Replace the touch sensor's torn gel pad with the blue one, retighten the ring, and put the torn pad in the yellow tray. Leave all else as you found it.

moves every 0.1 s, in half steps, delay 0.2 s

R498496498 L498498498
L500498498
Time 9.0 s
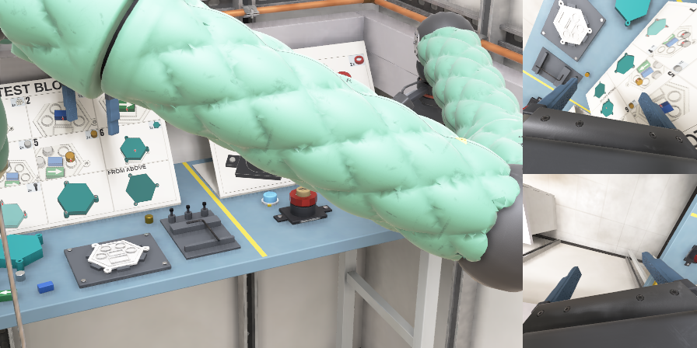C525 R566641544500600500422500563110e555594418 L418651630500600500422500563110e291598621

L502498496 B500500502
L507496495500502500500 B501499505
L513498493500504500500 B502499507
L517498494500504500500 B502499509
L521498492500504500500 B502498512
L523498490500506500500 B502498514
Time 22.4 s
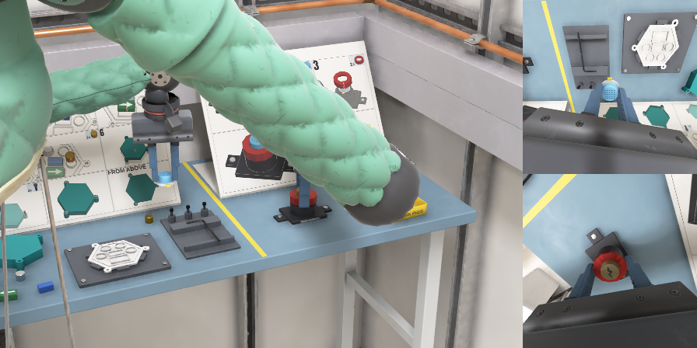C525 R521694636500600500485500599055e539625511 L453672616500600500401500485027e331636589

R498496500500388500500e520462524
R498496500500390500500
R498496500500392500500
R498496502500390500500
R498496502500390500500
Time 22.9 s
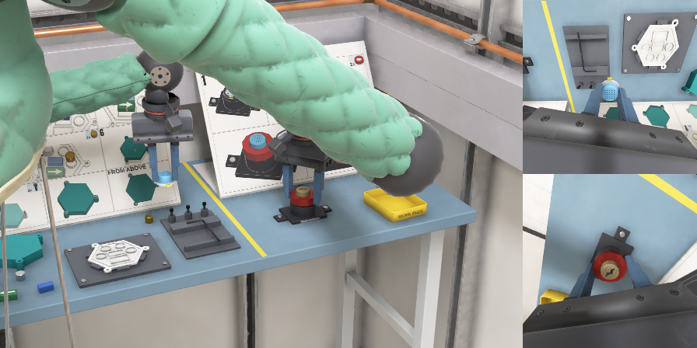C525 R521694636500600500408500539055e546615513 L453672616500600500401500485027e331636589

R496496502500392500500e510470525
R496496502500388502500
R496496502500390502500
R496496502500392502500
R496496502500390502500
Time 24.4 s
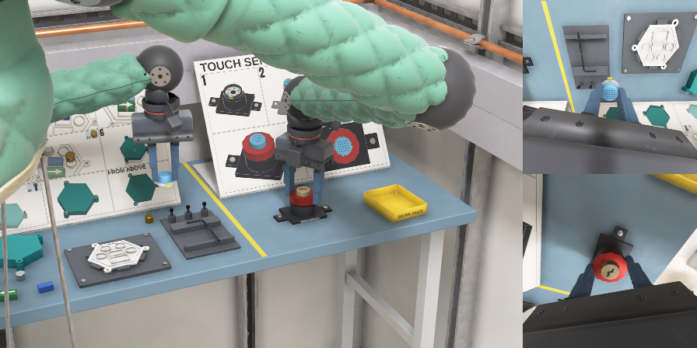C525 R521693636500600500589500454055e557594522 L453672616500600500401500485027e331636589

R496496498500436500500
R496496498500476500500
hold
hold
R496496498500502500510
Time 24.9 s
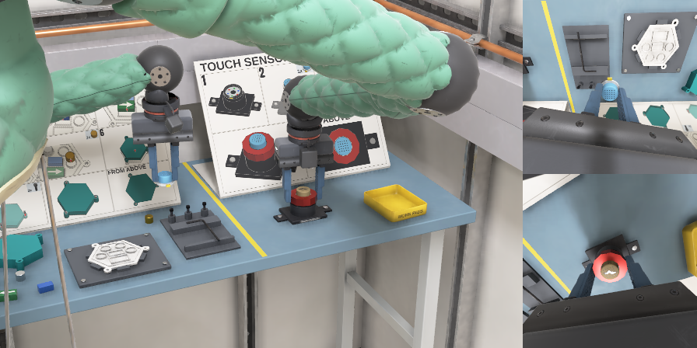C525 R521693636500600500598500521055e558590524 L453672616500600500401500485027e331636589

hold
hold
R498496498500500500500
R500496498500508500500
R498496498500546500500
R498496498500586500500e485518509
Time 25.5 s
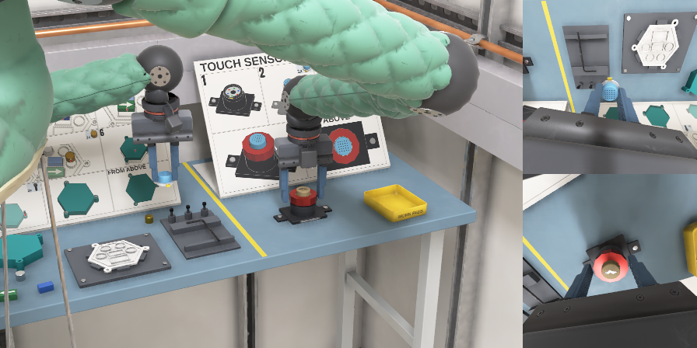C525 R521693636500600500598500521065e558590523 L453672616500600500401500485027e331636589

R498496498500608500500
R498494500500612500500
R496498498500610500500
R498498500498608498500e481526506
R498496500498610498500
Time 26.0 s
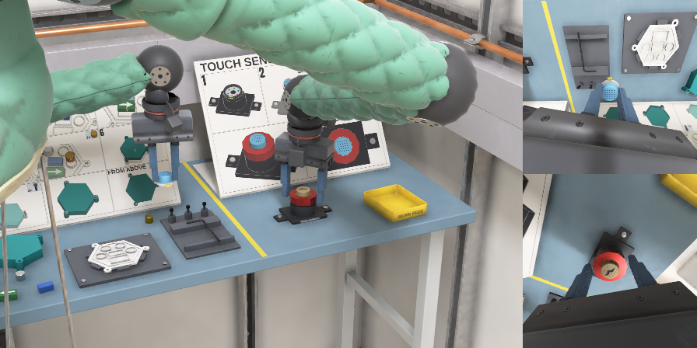C525 R521693636499600500586501449065e557594521 L453672616500600500401500485027e331636589

R496496500500612500500
R496498498500610500500
R498498498500610500500e480526504
R498496498500608498500
R498496498500612498500
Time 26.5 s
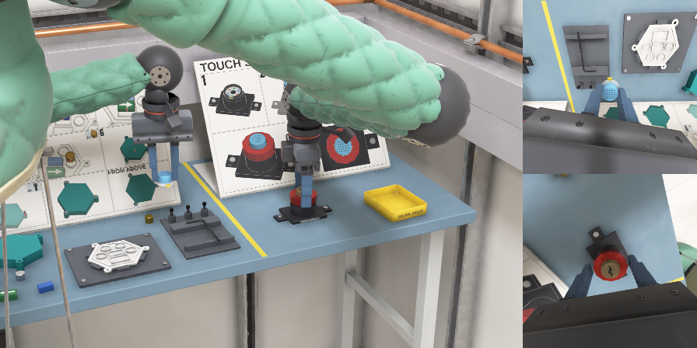C525 R521693636499600500501500400065e554601519 L453672616500600500401500485027e331636589

R496498500500612500500
R498496500500608500500e477528506
R498496498500610500500
R498496498500610500500
R496498498500610500500
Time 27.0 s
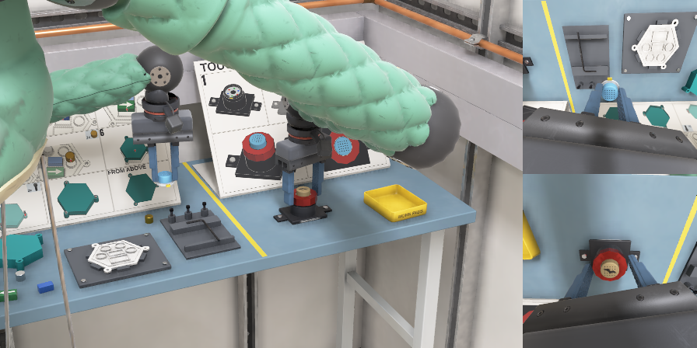C525 R521693636500600500415500447065e551607516 L453672616500600500401500485027e331636589

R496498498500610498500
R496498498500608498500e471530507
R498496500500610500500
R498496500500612500500
R496496500500610500500
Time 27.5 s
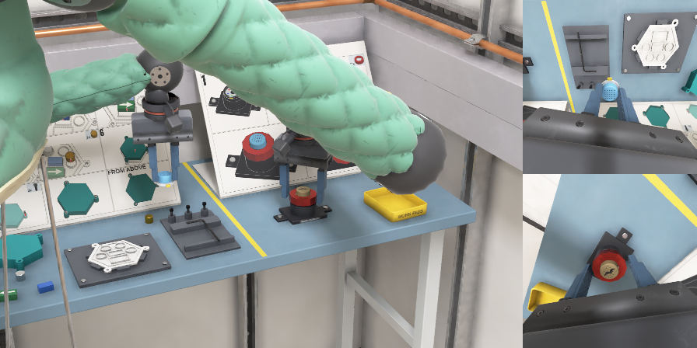C525 R521693636500600500411500545065e546615513 L453672616500600500401500485027e331636589

R498498498500612500500e463534507
R498498498500612500500
R498496498500608498500
R496496498500608498500e457534508
R496496500500610500500
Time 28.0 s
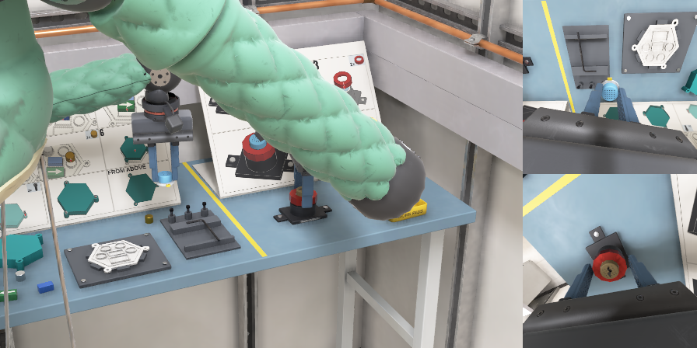C525 R521693636499600500494500600065e539625510 L453672616500600500401500485027e331636589

R498498498500602500500
R498498498500564498500
hold
R498496500
R498498500500500500481
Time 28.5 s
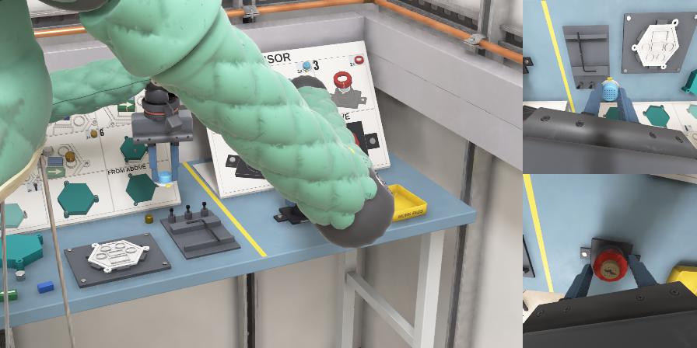C525 R521693636500600500573500568065e529634509 L453672616500600500401500485027e331636589

hold
R498496498
hold
R498494498500492500500
R498494498500454500500e518478518
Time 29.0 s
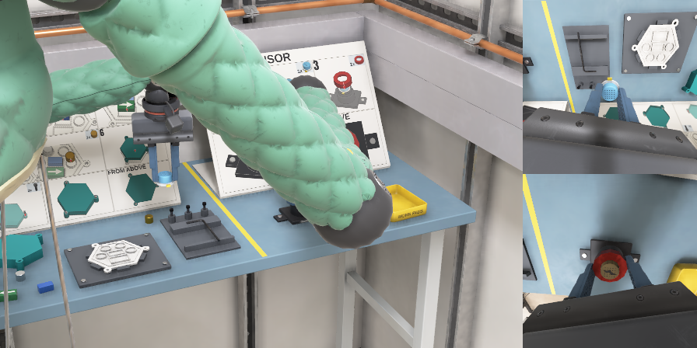C525 R521693636500600500575500567055e529634509 L453672616500600500401500485027e331636589

R498494498500412500500
R498494498500392500500
R498494500500388500500e532460523
R498494500502388500500
R498494500502390500500
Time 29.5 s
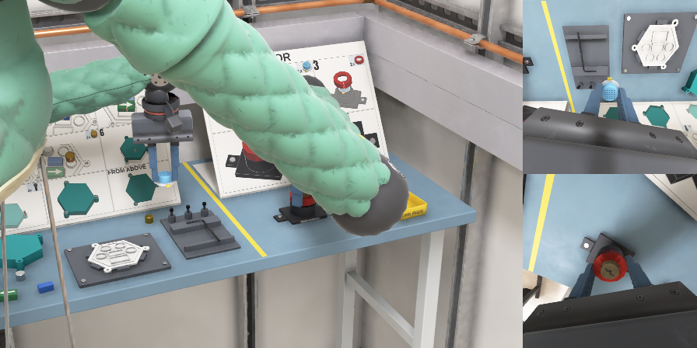C525 R521693636500600500530500595055e535629510 L453672616500600500401500485027e331636589

R498494500502390500500e524462522
R498494500502388500500
R498494500502388500500
R498494500502390500500
R498494500502388500500
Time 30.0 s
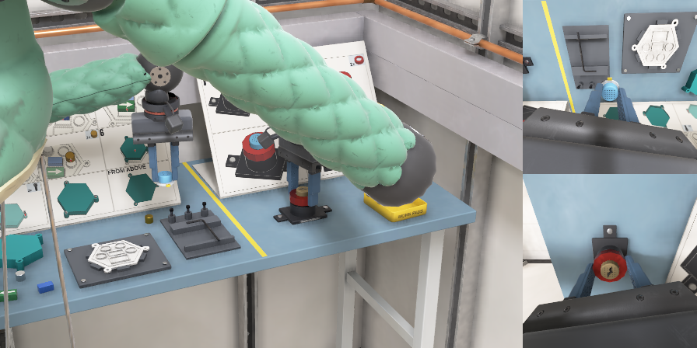C525 R521693636500600500434500575055e544618512 L453672616500600500401500485027e331636589

R498494500502390500500e514468525
R496494502502390502500
R496494502500388502500
R496494502500388502500
R496494500500390502500e506474525
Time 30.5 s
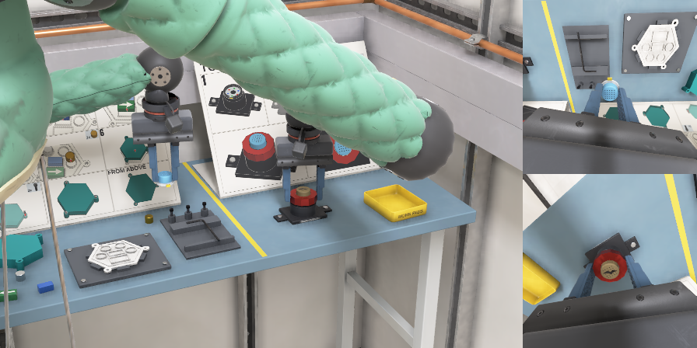C525 R521693636500600500402500482055e550610515 L453672616500600500401500485027e331636589

R496494500500392502500
R496494500500392502500
R496494500500390502500
R496494500500390502500e499478528
R496494500500388502500
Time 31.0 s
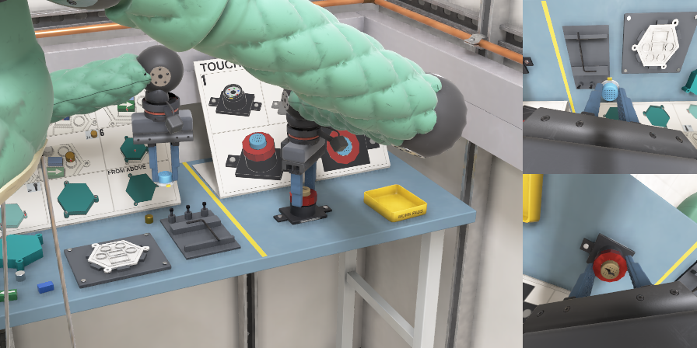C525 R521693636501600500465501406055e554602518 L453672616500600500401500485027e331636589

R496494500500390500500
R496494500500390500500
R496494500500390500500e498480526
R496494500500388500500
R496494498500390500500
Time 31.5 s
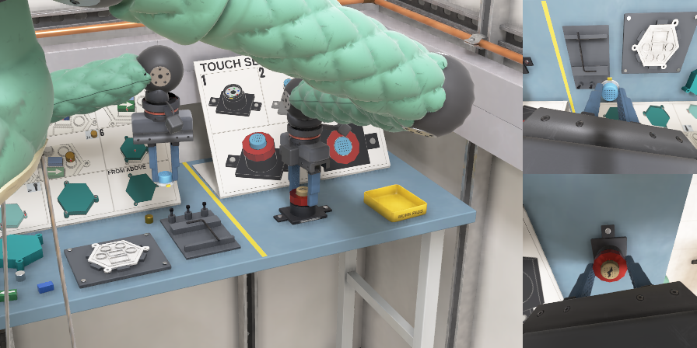C525 R521693636500600500562500421055e556596521 L453672616500600500401500485027e331636589

R496494498500392500500
R496494498500398500500
R496494498500434500500
hold
R496494498500496500500
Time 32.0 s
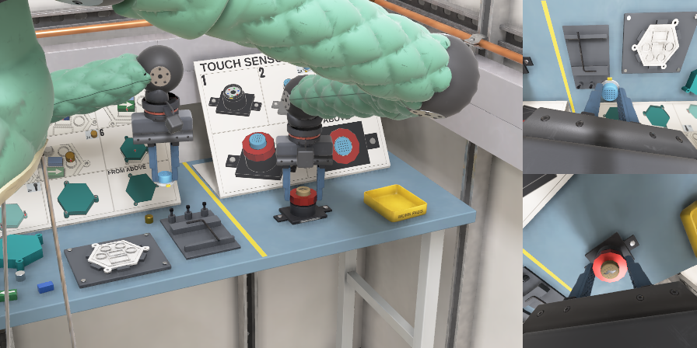C525 R521693636500600500599500510055e558591523 L453672616500600500401500485027e331636589

hold
hold
R496494498500500500510
hold
R496494498500502500500
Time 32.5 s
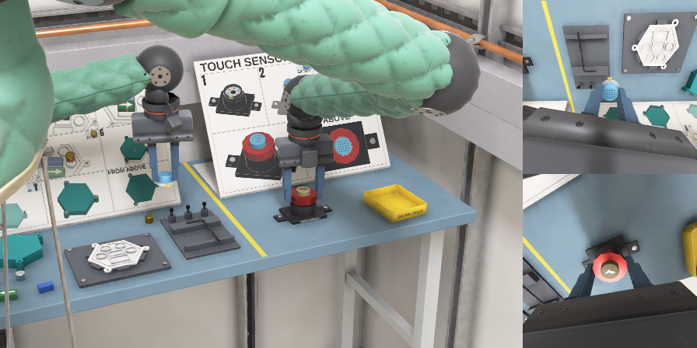C525 R521693636500600500598500522055e558590524 L453672616500600500401500485027e331636589

hold
R500496498500508500500e491500515
R500498500500546500500
R500496500500588500500
R496498498500608500500
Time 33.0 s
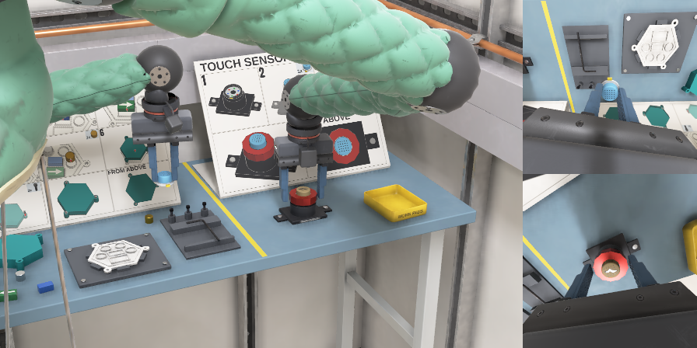C525 R521693636500600500599500516065e558590524 L453672616500600500401500485027e331636589

R496496498500608498500
R498496498500608498500
R498498498500608500500e483524506
R498498500500610500500
R498496500500610500500
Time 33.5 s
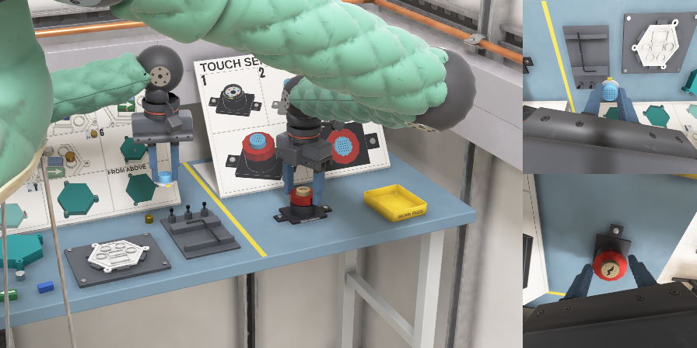C525 R521693636500600500567500426065e556595521 L453672616500600500401500485027e331636589

R498496498500610500500
R498496498500610500500
R496498498498610500500e477526506
R496496500498608500500
R496496500500610498500
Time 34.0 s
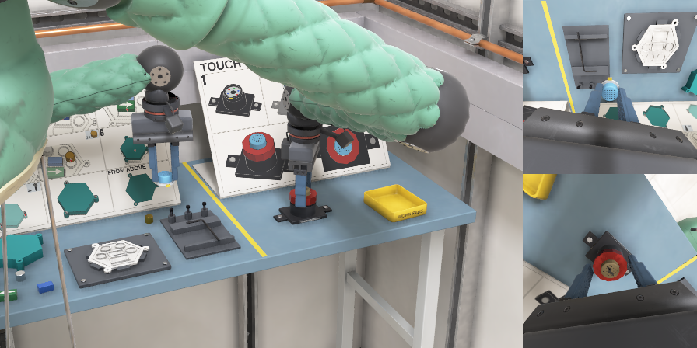C525 R521693636499600500471500404065e554601518 L453672616500600500401500485027e331636589

R496498498500612498500
R498496498500610500500
R498496498500610500500e476530504
R498498498500610500500
R496498500500610498500
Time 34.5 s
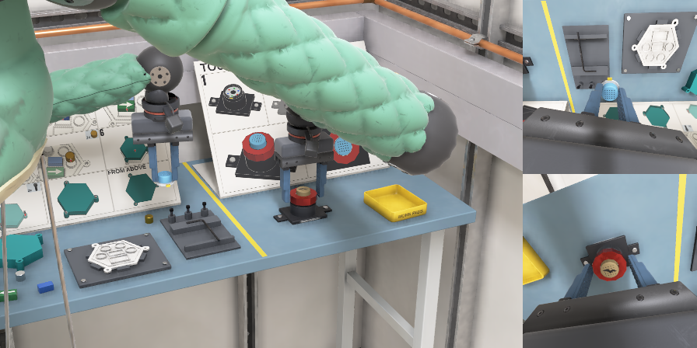C525 R521693636499600500403500475065e550609515 L453672616500600500401500485027e331636589

R498496500500610498500e471532505
R498496498500610500500
R498496498500610500500
R496498498500610500500
R498498498500608500500e465530507
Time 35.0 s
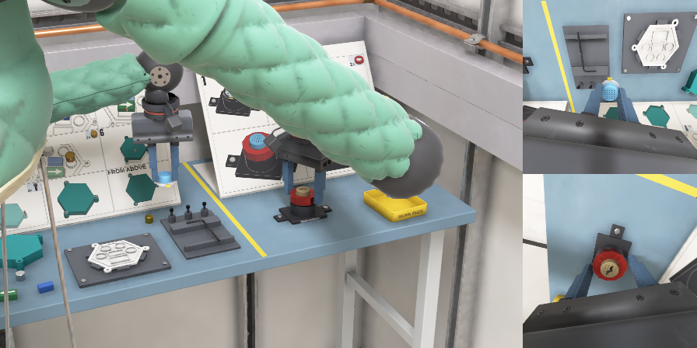C525 R521693636500600500429500571065e546616513 L453672616500600500401500485027e331636589

R498496500500610498500
R496496500500610498500
R496498498500610500500
R498496498500608500500e457534508
R498496498500604498500
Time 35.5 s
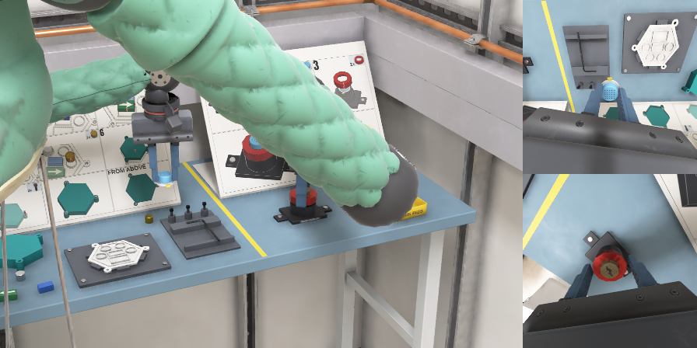C525 R521693636500600500523500597065e537626510 L453672616500600500401500485027e331636589

R498496500500566498500
R498498498500522500500
R498496500
R498496500500500498481
hold
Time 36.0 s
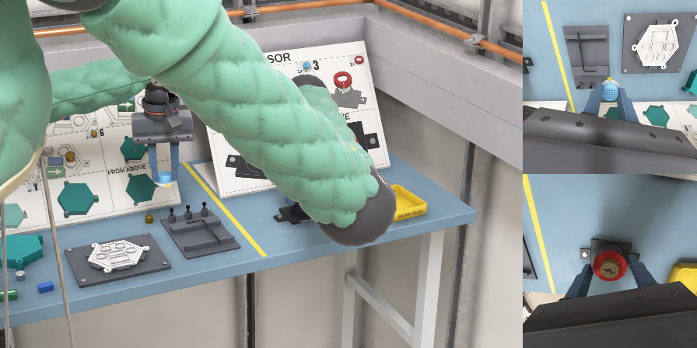C525 R521693636499600500574500567065e530633509 L453672616500600500401500485027e331636589

hold
hold
R498496498500492500500
R498496500500454500500
R498496500500412500500e530466521
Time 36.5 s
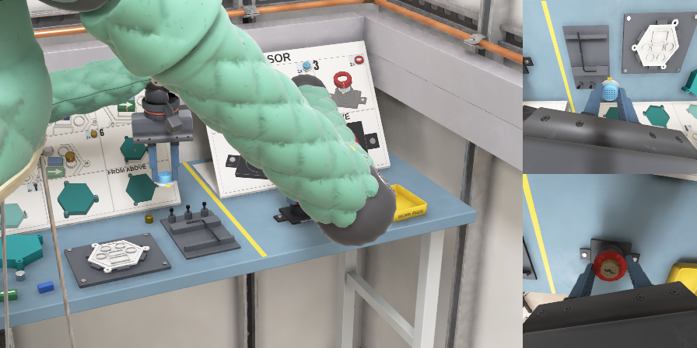C525 R521693636500600500574500567055e530633509 L453672616500600500401500485027e331636589

R498496500500394500500
R498496498500392500500
R498496500500388500500e528460523
R498496500500388500500
R498496500500390500500
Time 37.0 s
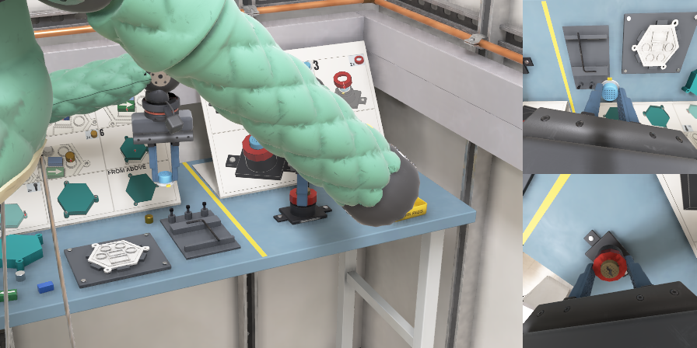C525 R521693636500600500499500600055e538626510 L453672616500600500401500485027e331636589

R498496500500388500500
R498496500500390500500e518466526
R498496500500388500500
R498496500500390500500
R498496500500388500500
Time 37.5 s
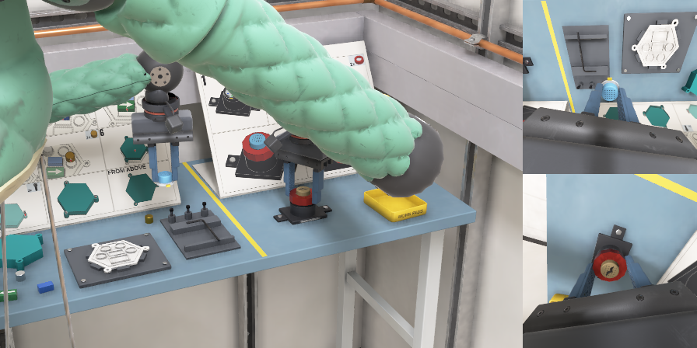C525 R521693636500600500414500551055e546616513 L453672616500600500401500485027e331636589

R496496500500388500500e512468525
R496496500500390500500
R496496500500390500500
R496496500500390500500
R496496500500390500500
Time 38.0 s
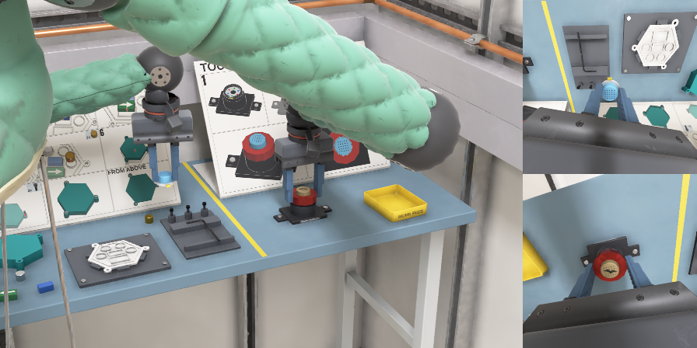C525 R521693636500600500412500453055e551607516 L453672616500600500401500485027e331636589

R496496500500388500500e504474526
R496496500500388500500
R496496500500388500500
R496496500500388500500
R496496500500388500500
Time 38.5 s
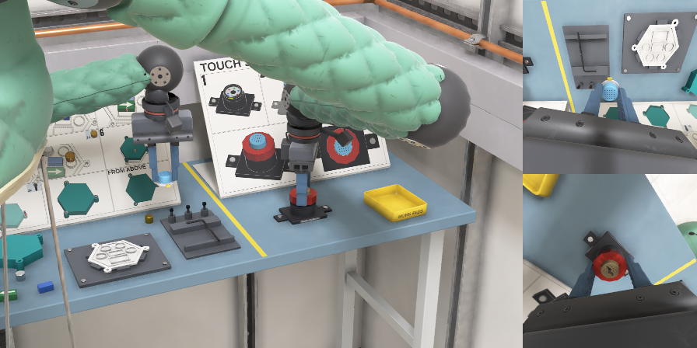C525 R521693636500600500495500400055e555600519 L453672616500600500401500485027e331636589

R496496500500390500500e498478526
R496496500500390500500
R496496500500392500500
R496496500500392500500
R496496498500390500500
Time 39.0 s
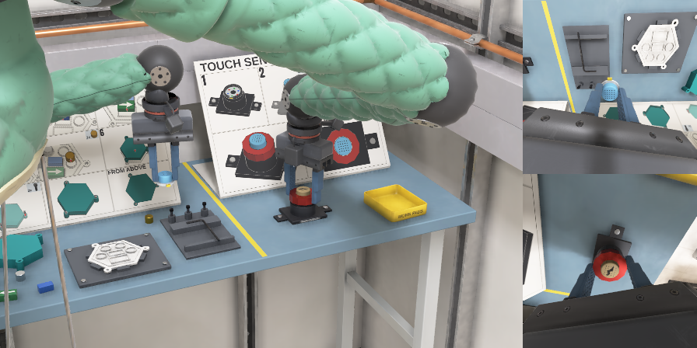C525 R521693636500600500583500444055e557594522 L453672616500600500401500485027e331636589

R496496498500396500500
R496496498500434500500e492490521
hold
hold
R496496500500500500500
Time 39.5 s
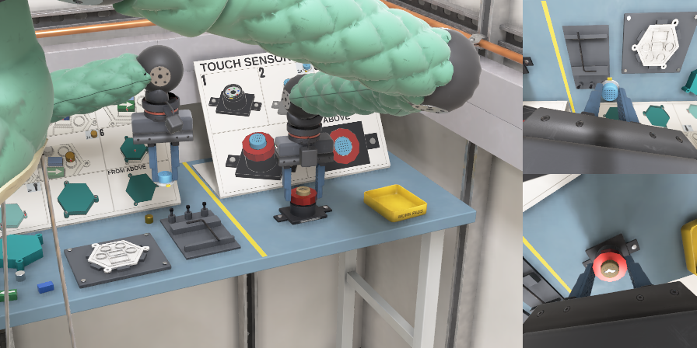C525 R521693636500600501598500521055e558589524 L453672616500600500401500485027e331636589

hold
R496496500500500500510
hold
hold
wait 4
R498496498
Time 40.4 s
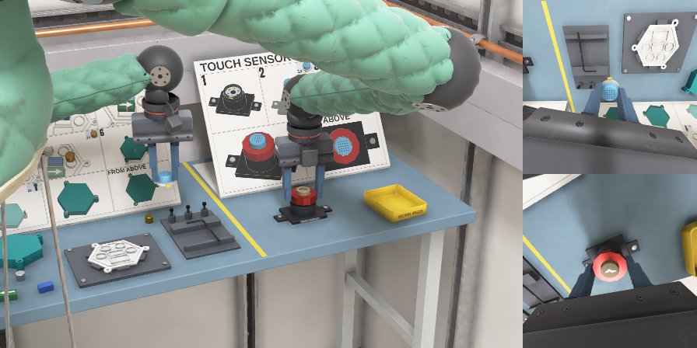C525 R521693636500600500598500522061e558589524 L453672616500600500401500485027e331636589

R500496498500508500500
R500496498500542500500
R498496498500580500500
R496496498500598500500
R496498498500598500500
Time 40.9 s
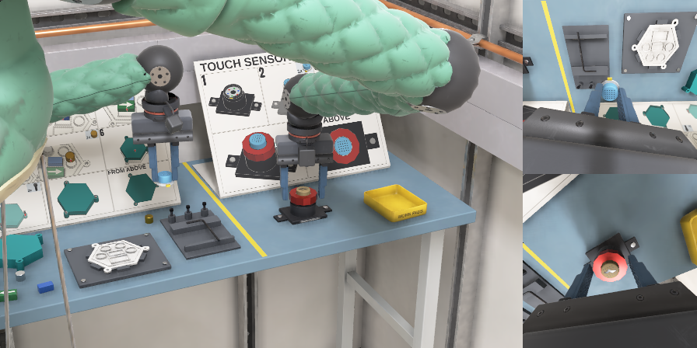C525 R521693636500600500600500500065e558589524 L453672616500600500401500485027e331636589

R498496498500598500500e485522507
R498496498498598500500
R498496500498598498500
R498498500500600498500
R498498498500600500500
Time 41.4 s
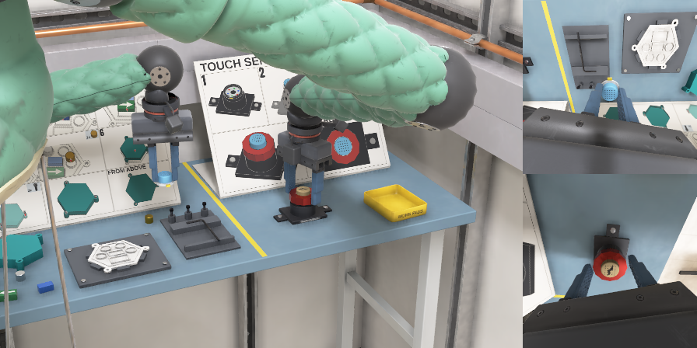C525 R521692636499600500560500420065e557595521 L453672616500600500401500485027e331636589

R498496498500600500500e484524504
R496496498500600498500
R496496500500598498500
R496496498500600500500
R498498498500592500500
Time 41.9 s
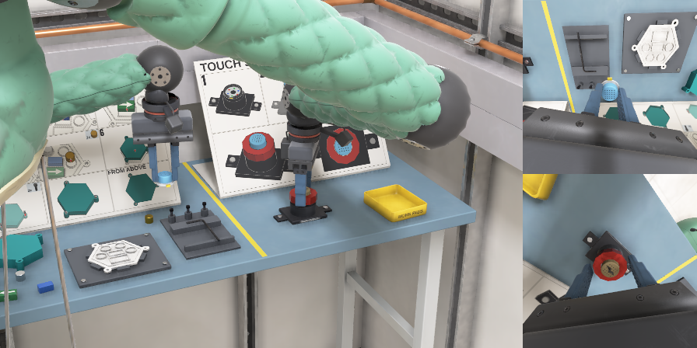C525 R521692636500600500471500404065e555600519 L453672616500600500401500485027e331636589

R498498498500558500500e483514510
hold
hold
R498496500500500500481
hold
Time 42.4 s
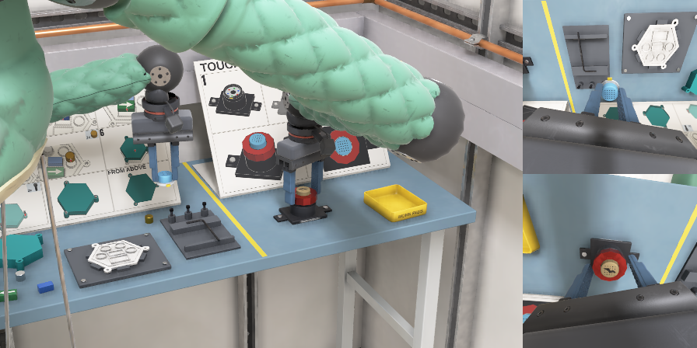C525 R521693636500600500426500433065e552605517 L453672616500600500401500485027e331636589

hold
hold
R498496498500492498500
R498496498500458498500
R498496500500422500500
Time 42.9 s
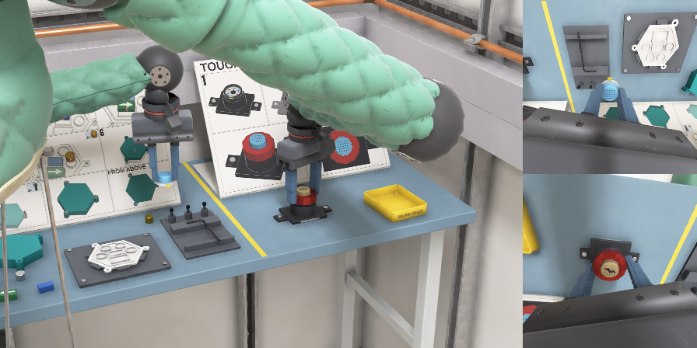C525 R521693636500600500426500433055e552605517 L453672616500600500401500485027e331636589

R498496500500402500500
R498496500502400500500
R498496500502400500500e502478524
R498496500500402500500
R498496500500402500500
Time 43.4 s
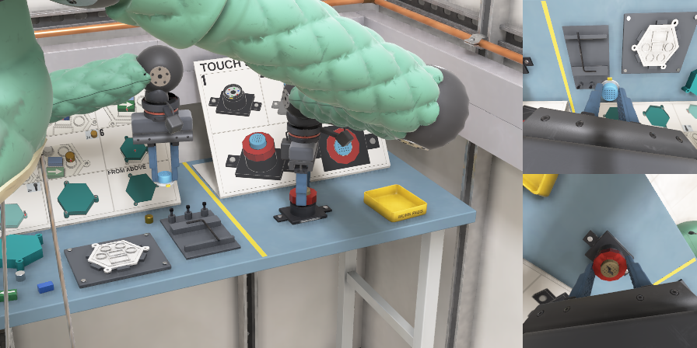C525 R521693636500600500493500400055e554601519 L453672616500600500401500485027e331636589

R498494500502400500500
R498494500502400500500
R498494500500398500500
R498494500502400500500e498482522
R498494500502406500500
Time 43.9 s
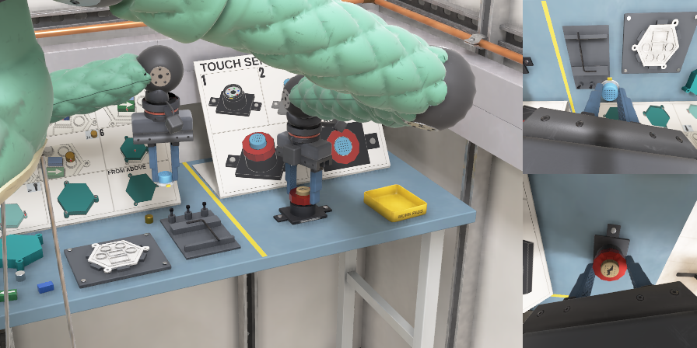C525 R521693636500600500575500434055e556595521 L453672616500600500401500485027e331636589

R498490500500442500500
R498488500
R496490500
hold
hold
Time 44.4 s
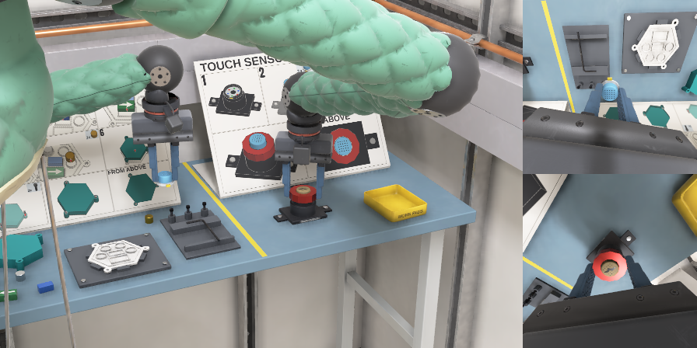C525 R521692636500600500599500483055e558590523 L453672616500600500401500485027e331636589

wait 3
R496494498
R494492497
hold
hold
R496486500
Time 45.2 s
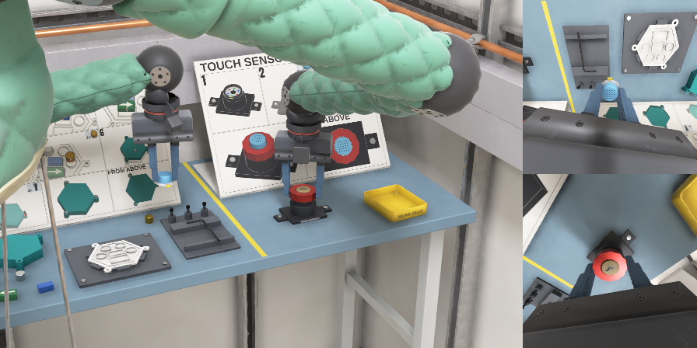C525 R521691636500600500598500482055e558590523 L453672616500600500401500485027e331636589

R496474498
R496460498
R495452493500504500500
R484456478500516500500
R474466457500528500500
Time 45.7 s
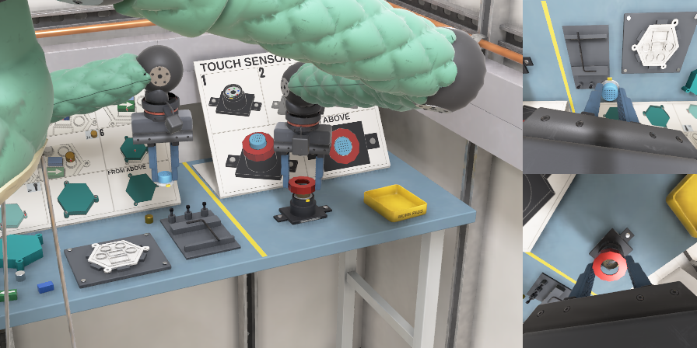C525 R520685636500600500598500482055e559588522 L453672616500600500401500485027e331636589

R465480444500534500500
R462490440500536500500e508506477
R460498440500536500500
R461504442500534500500
R467522451498534500500
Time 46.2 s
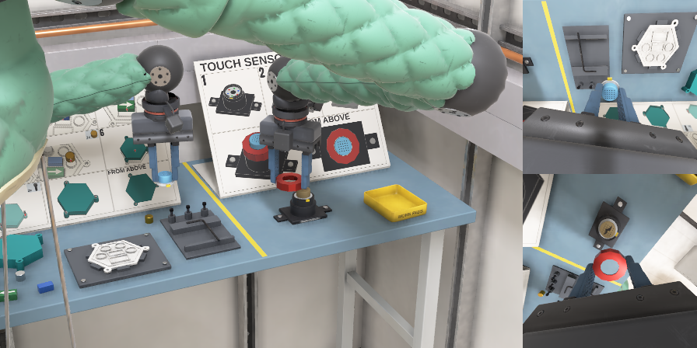C525 R513680623500600501590500455055e564587514 L453672616500600500401500485027e331636589

R474542461498536500500
R484558478500534500500
R493564491500532500500
R498556500500522500500
R498548500500512500500
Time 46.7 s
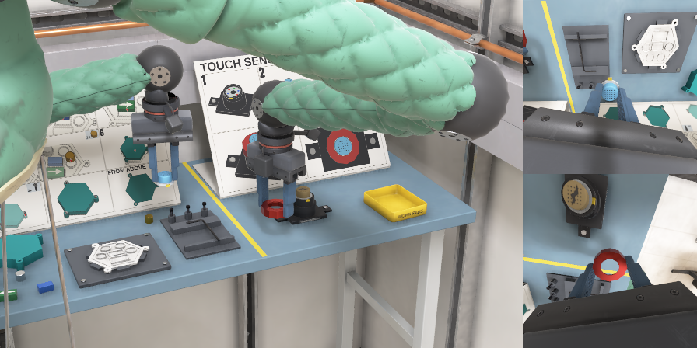C525 R506690614500600500571500429055e564593508 L453672616500600500401500485027e331636589

R498534498
R496522498502502500510 L496496498
R498508498
hold
hold
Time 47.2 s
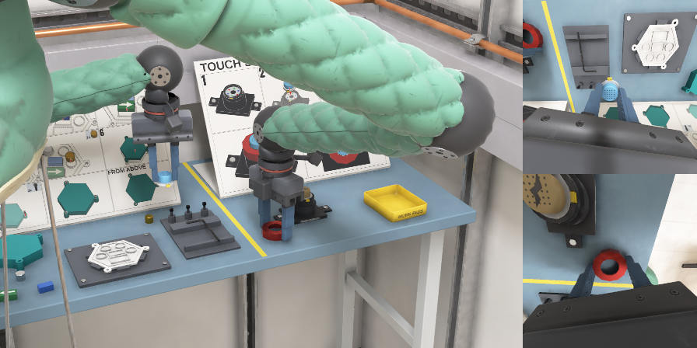C525 R506701614500600500564500423062e560599508 L453672616500600500401500485027e331636589

hold
hold
R498472500
R498444500500502500480
R498430500500512498500e511476507
R500428500500524498500e509478507
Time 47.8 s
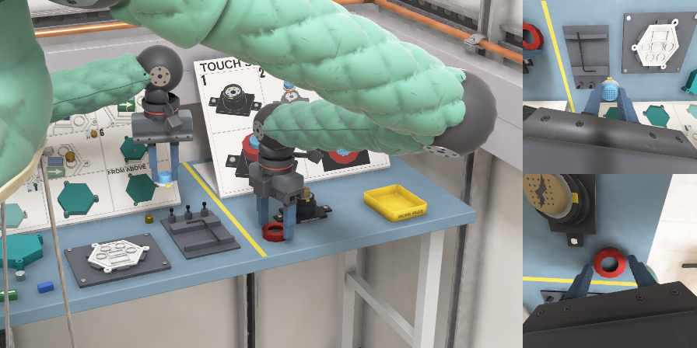C525 R507698614500600500564501423065e560599508 L453672616500600500401500485027e331636589

R509436513500532500500e503486510
R515446530500536502500
R524468542498536500500
R531484553500536500500
R533494555500534500500
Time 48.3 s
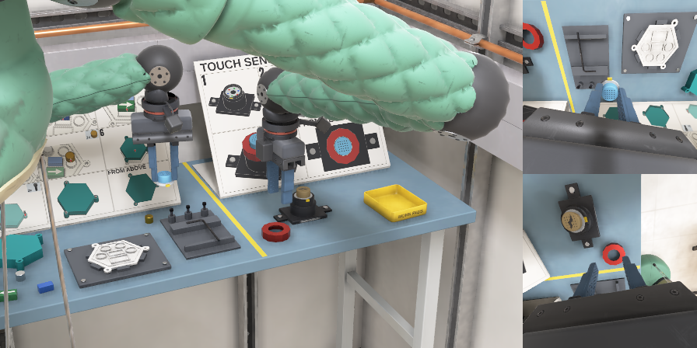C525 R509682618500600501542501409045e564593508 L453672616500600500401500485027e331636589

R533498553500534500500
R531504553500534498500
R530512547500534498500
R519524532500526500500
R507536511502516500500
